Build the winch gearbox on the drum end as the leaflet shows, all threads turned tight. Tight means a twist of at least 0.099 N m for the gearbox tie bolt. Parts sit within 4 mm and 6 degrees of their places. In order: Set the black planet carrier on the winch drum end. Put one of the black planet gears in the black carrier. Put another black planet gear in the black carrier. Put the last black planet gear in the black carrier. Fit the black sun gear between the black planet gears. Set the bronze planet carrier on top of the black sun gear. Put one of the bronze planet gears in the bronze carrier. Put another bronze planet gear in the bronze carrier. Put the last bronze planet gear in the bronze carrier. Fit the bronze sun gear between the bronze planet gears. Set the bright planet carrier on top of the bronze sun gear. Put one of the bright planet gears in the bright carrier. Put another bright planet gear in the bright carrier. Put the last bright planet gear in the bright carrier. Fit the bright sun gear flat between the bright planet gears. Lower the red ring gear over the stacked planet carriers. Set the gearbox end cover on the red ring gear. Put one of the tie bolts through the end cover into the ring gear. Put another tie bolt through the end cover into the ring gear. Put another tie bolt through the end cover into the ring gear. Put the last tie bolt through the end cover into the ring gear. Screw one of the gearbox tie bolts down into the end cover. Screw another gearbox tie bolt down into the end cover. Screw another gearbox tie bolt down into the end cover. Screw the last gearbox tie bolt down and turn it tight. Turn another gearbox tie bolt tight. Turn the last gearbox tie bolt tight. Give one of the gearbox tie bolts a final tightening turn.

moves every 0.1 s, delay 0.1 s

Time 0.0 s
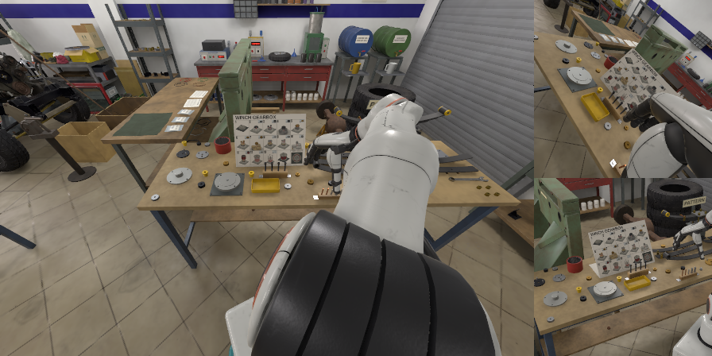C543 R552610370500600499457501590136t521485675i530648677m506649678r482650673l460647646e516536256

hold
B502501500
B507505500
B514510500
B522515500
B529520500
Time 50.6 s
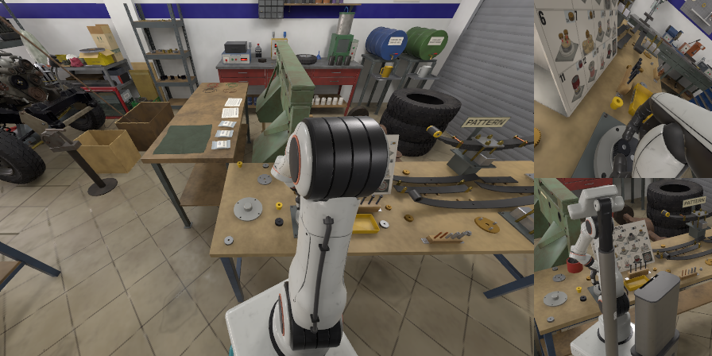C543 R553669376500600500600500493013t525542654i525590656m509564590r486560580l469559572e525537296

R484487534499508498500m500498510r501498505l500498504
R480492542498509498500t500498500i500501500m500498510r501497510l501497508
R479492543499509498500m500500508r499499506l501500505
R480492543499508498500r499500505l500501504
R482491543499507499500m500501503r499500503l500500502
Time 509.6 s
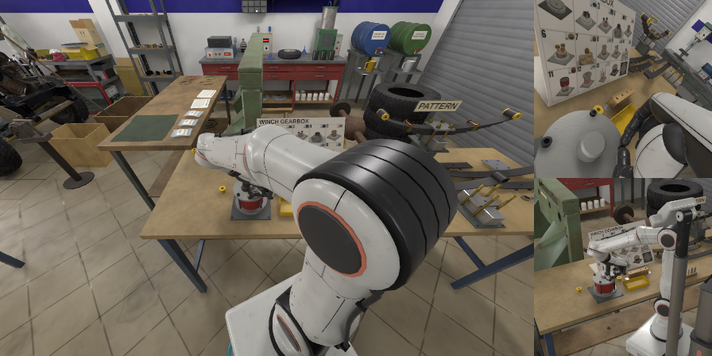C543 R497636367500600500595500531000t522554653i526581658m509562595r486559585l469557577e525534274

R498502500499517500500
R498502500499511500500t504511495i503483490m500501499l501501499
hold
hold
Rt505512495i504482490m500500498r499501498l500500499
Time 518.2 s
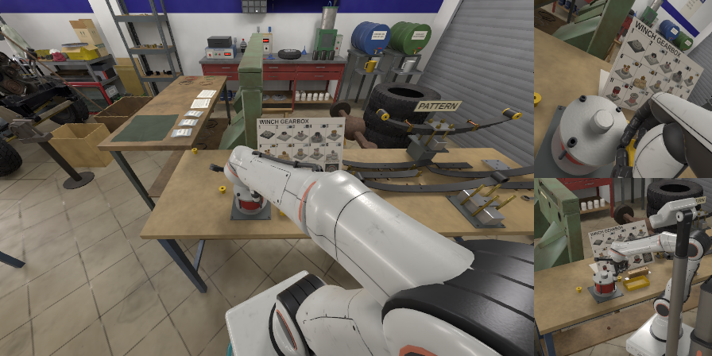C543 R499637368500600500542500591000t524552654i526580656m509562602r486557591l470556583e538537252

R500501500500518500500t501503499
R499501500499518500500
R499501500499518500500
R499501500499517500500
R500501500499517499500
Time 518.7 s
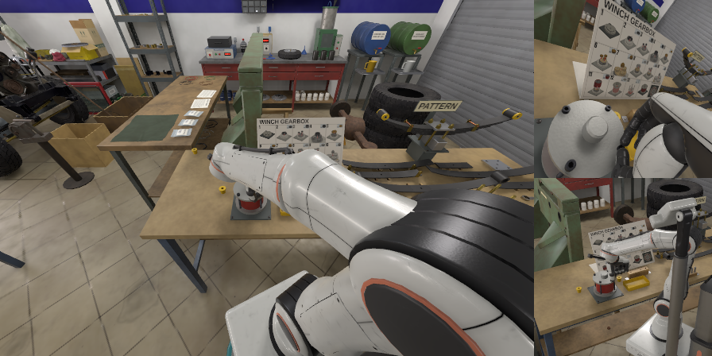C543 R498637367499600501570500571000t524553653i526580656m509562601r486557590l470556581e534535261

R500502499499518499500
R500502500499518500500
R500502500499518500500
R500502500500518500500
R499502500500518500500
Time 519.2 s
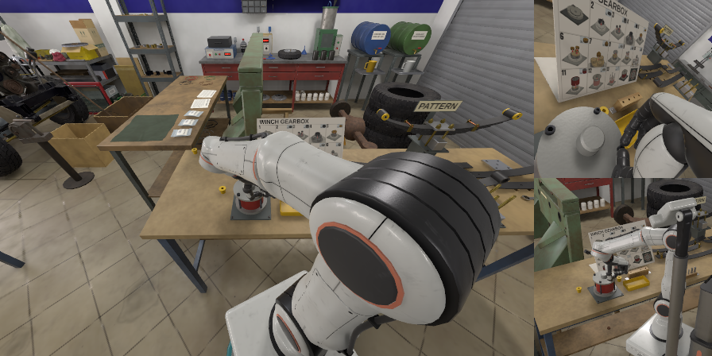C543 R498636367500600500590500544000t523552654i526580656m509562601r486557590l470556581e528534270

R499502500499518500500
R500502500499518500500
R500502500499515500500
R500503500499508499500
hold
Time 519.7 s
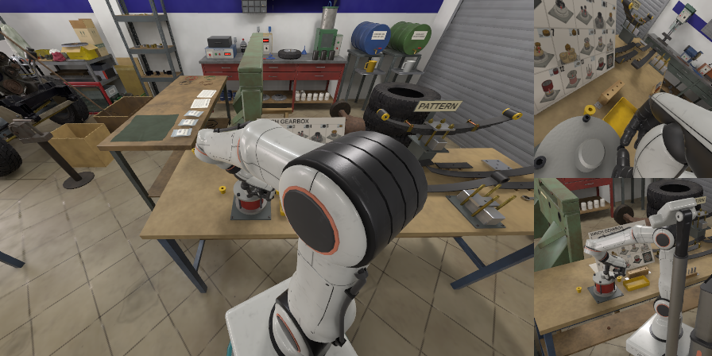C543 R498636367500600501599500514000t523552654i526580656m509562601r486557590l470556581e522534279

R500502499499500500500
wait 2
Rt501502500i500498500
Rt500501500i500499500
Rt500499500i500501500
Rt500498500i500502500
Rt500497500i500503500
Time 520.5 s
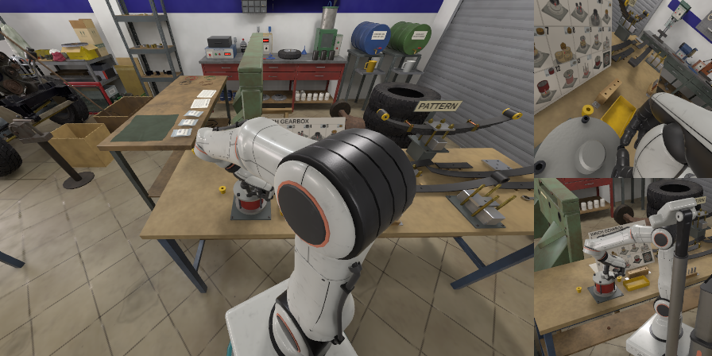C543 R498636367500600500599500512000t524552654i526580656m509562601r486557590l470556581e521534280

Rt500497500
Ri499502500
hold
R501500500
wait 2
R501489500
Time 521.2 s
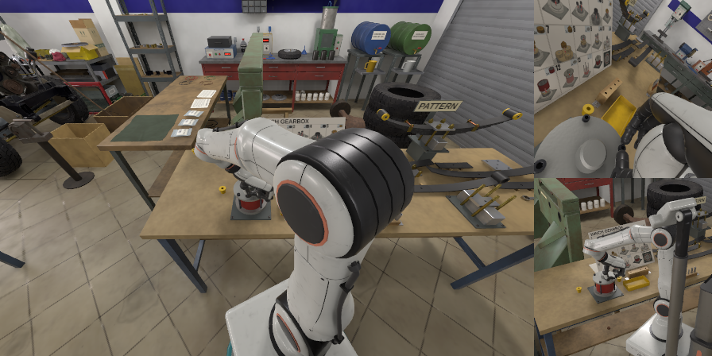C543 R498637367500600500599500512003t523549654i525584656m509562601r486557590l470556581e521534280

R500479500500501500500
R496477499500506500500i500501500m500500502r500500502l500500501
R490482499500511500500t501499501m500500503r500500503l500500502
R486490500500514500500m500500503l500500502
R485496500500516500500m500500503r500500502l500500502
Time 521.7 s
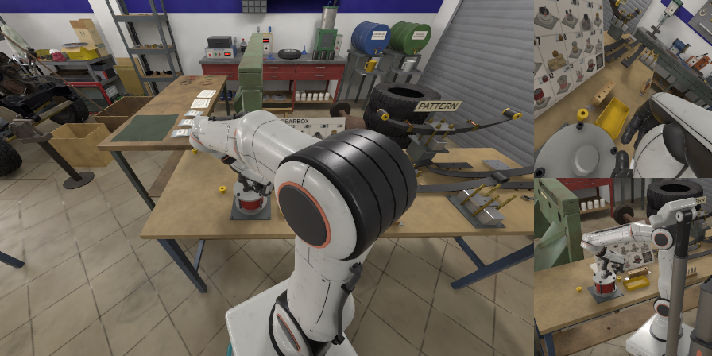C543 R496628367500600500600500503004t524548654i525585656m509562602r486557591l469556582e521534280

R485498500499517500500
R485498499499517500500l501499501
R485499499500517500500
R485499499500517501500
R485499500499517501500r499500501
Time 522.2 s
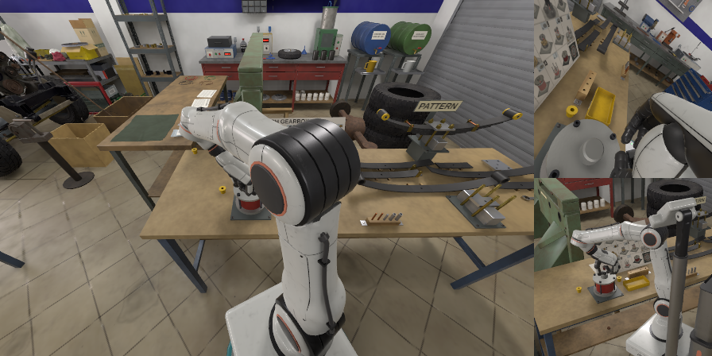C543 R487627366501600501596499472004t524548655i525585656m509561605r486557593l470555584e513536290

R485498500499517501500
R485498499500517501500
R485499499500517501500
R486503499500516501500
R487507499500515501500
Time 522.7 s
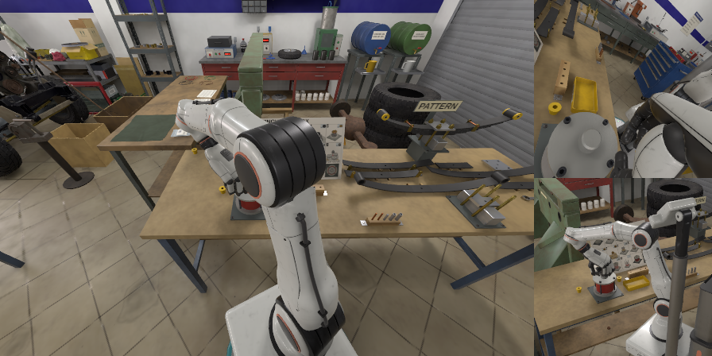C543 R478626366501600500582500443004t524548655i525585656m509561605r486557594l470555584e507540299

R491514499500510501500
R497518499500504501500
R500512499
R501503499500500501500
hold
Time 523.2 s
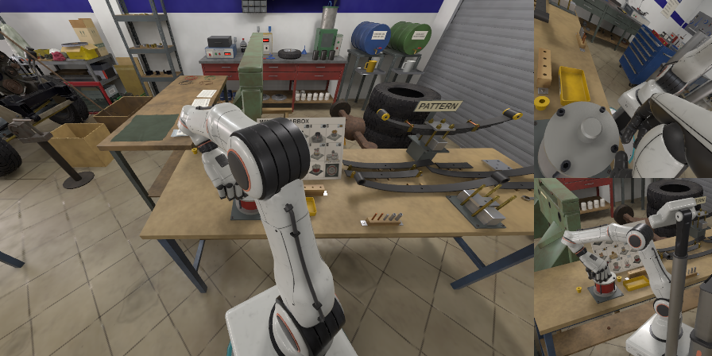C543 R474633366501600500572500430004t524548655i525585656m509561605r486557594l470555584e504542304

hold
R501500500500500500500
hold
R502499500500499500500
R502499499500496500500
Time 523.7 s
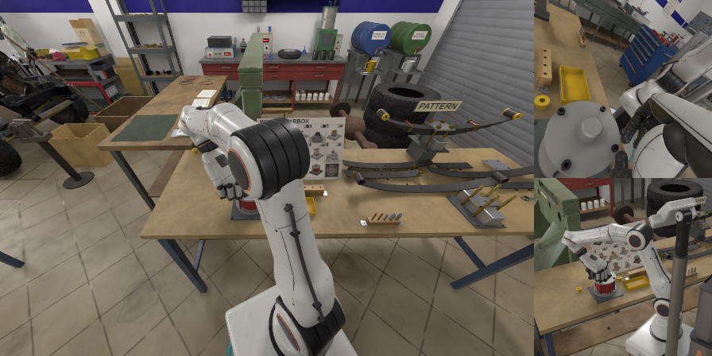C543 R474633366500600500572500430004t524548655i525585656m509561605r486557594l470555584e504543304

R502499499500493500500
R502500500500492500500
R502500500500492500500
R502500500500493500500
R502499500500493500500
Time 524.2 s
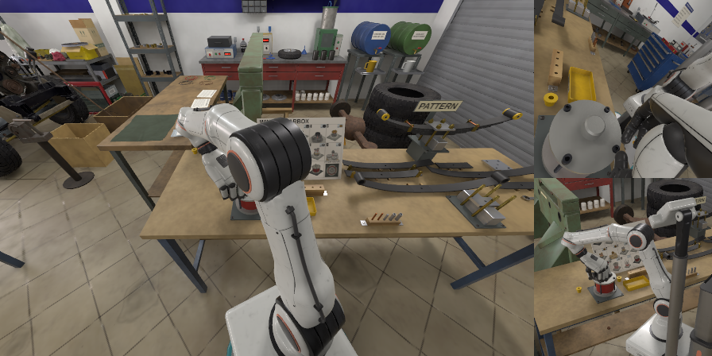C543 R475633366500600500579500439004t524548655i525585656m509561605r486557594l470555584e505542302

R502499500500493500500
R502500500500493500500
R502500500501493500500
R502499500501492500500
R502499499500492500500
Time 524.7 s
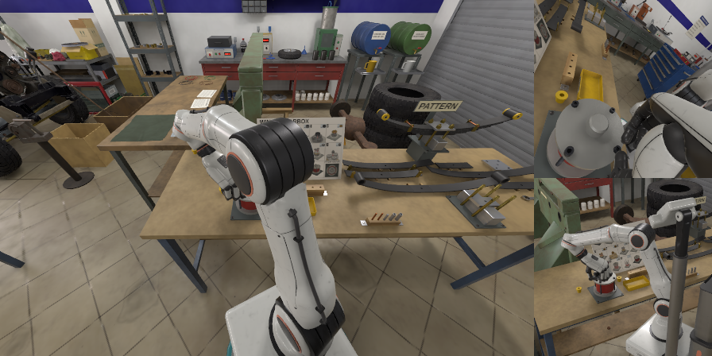C543 R475633366500600500586500449004t524548655i525585656m509561605r486557594l470555584e505541300

R502500499500493500500
R502500500500493500500
R502503500500494500500
R501509500
R500510499
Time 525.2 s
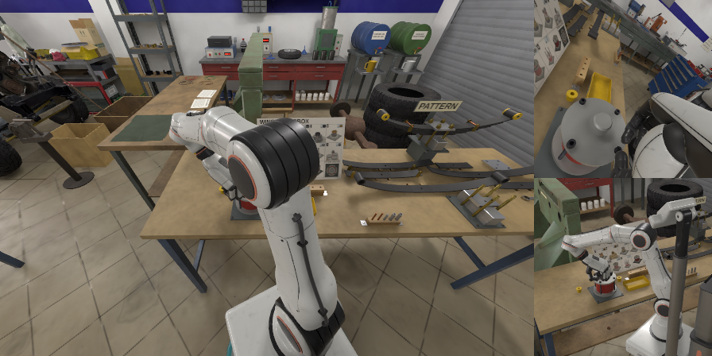C543 R476634367500600500593500462004t524548655i525585656m509561605r486557594l470555584e506540298

R501505500
hold
Ri500500501
Rt500505500i500496501
hold
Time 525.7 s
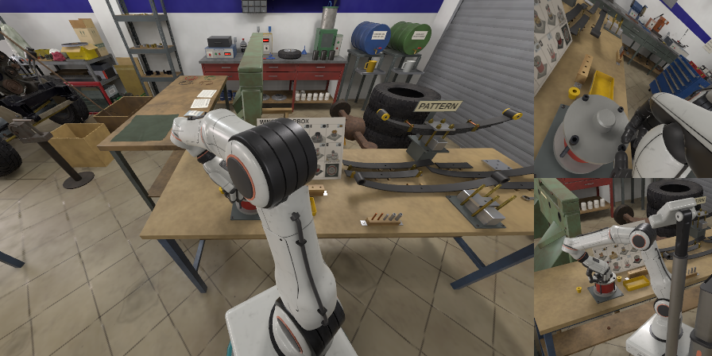C543 R476637367500600500593500463004t524548655i525585656m509561605r486557594l470555584e505540298

Ri500495500
Rt500503500i501495500
Rt500499500i500499500
Rt501506497i501493496m500500498r500500498l500501499
Rt502513493i503487492m500500495r500500496l501501496
Rt502517491i503483490r500500496
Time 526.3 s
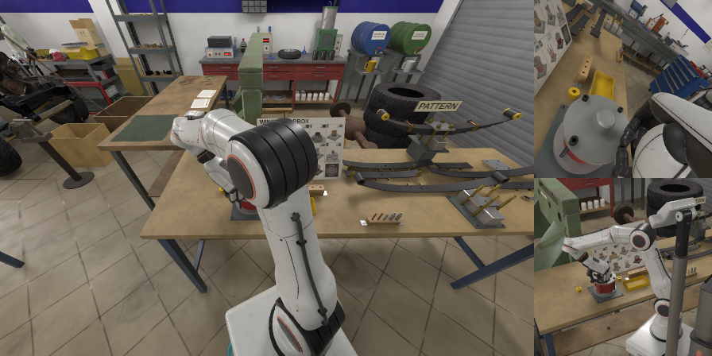C543 R476637367500600500593500463000t525553654i526580656m509561604r486557593l470556583e505540298

R500500500i503483490m500500495r500500496l501501496
R498500501i503483491m500500496r500500496l501501497
R498500502500504500500t502513494i503486493m500500496r500501496l501501497
R498500503500511500500t502515492i503484491m500500496r500501496l500501497
R498500503500516500500t503516491i504482490m500500496r500501496l500501497
